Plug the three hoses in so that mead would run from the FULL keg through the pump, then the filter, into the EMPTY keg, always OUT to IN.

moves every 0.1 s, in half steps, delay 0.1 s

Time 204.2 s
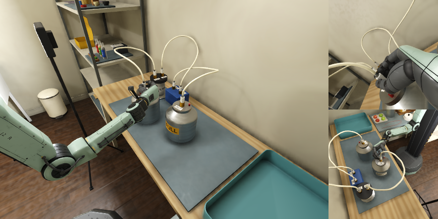C538 R471615458459512591591496541018t521536649i532574651m507572650r487552567e404622334

Ri500501500m500501500
Rt500496500i500505500m500505500r500500501
Rt499492500i499509499m500509499r500498505
Rt499491501i499509499m500510500r500498506
Rt499496500i499505499m501506500r500499506
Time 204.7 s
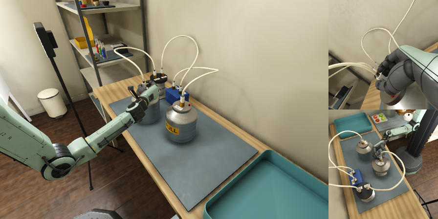C538 R471615458459512591591496541031t521531648i531581651m507580649r487551570e404622334

Rr500499507
Rt499501500r500499506
Rr500499505
Rr500499502
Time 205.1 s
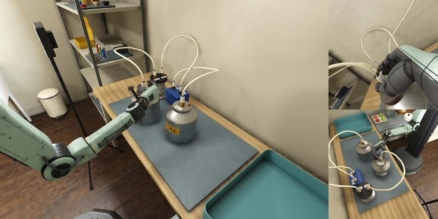C538 R471615458459512591591496541036t520528648i531584650m508584650r487549577e404622334

R504496493
R511490478
R512478460
R511466443
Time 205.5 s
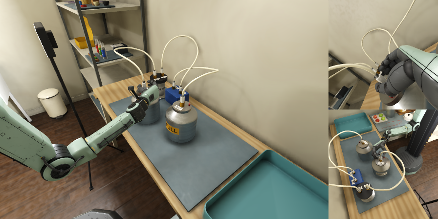C538 R472614454459512591591496541036t519528649i531584650m508584650r487548579e404622332

R501456433
R488452428
R479450429
R475450430
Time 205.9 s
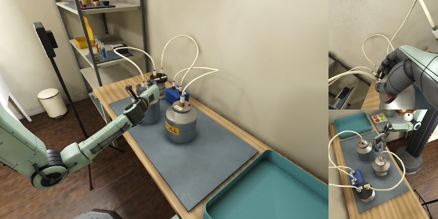C538 R471604439460512591591496541036t519528649i531584650m508584650r487548579e398623325

R478456438
R483464452
R490476469
R496490487
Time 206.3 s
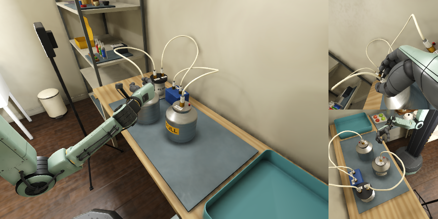C538 R467595427460512591591496541036t519528649i531584650m508584650r487548579e393624321

R500498498
hold
hold
hold
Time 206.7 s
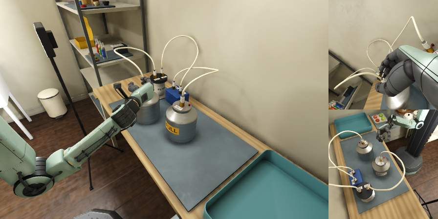C538 R467595426459512591591496541036t519528649i531584650m508584650r487548579e393624321

hold
hold
hold
hold
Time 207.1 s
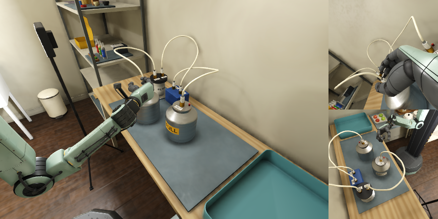C538 R467595426459512591591496541036t519528649i531584650m508584650r487548579e393624321

hold
hold
hold
hold
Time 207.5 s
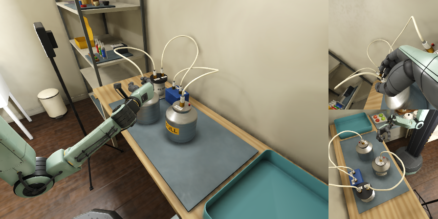C538 R467595426459512591591496541036t519528649i531584650m508584650r487548579e393624321

done
